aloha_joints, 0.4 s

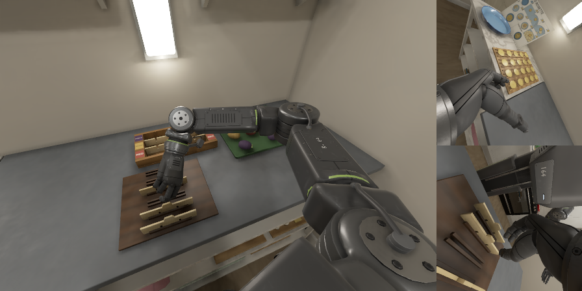R joints 84 44 -88 103 133 -74 -125, 417 -56 955, 14 55 -83, -96 26 1, 22, tips 12 22 105, 20 56 105, 5 56 106, -9 34 56, -18 33 50. L joints 145 116 -116 87 100 -63 69, 422 606 1056, 69 -67 -25, -50 -70 50, 81, tips 13 10 103, 18 -89 104, 3 -90 105, -11 -90 102, -24 -88 86. Torso joints 679. Base. Head -33 42. Camera 123 -43 1356, 63 -40 -67, -54 -84 0
[2.535, 2.031, -2.030, 1.517, 1.751, -1.108, 1.199, 1.00, 0.013, 0.010, 0.103, 0.018, -0.089, 0.104, 0.003, -0.090, 0.105, -0.011, -0.090, 0.102, -0.024, -0.088, 0.086, 1.464, 0.767, -1.530, 1.790, 2.317, -1.292, -2.187, 0.27, 0.012, 0.022, 0.105, 0.020, 0.056, 0.105, 0.005, 0.056, 0.106, -0.009, 0.034, 0.056, -0.018, 0.033, 0.050, 0.679, 0.000, 0.000, 0.000, -0.571, 0.731]

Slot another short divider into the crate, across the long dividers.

[2.535, 2.031, -2.029, 1.518, 1.750, -1.108, 1.199, 1.00, 0.013, 0.010, 0.103, 0.018, -0.089, 0.104, 0.003, -0.090, 0.105, -0.011, -0.090, 0.102, -0.024, -0.088, 0.086, 1.427, 0.755, -1.536, 1.805, 2.292, -1.288, -2.233, 0.27, 0.013, 0.022, 0.105, 0.020, 0.056, 0.105, 0.005, 0.056, 0.106, -0.009, 0.033, 0.056, -0.017, 0.033, 0.050, 0.679, 0.000, 0.000, 0.000, -0.571, 0.731]
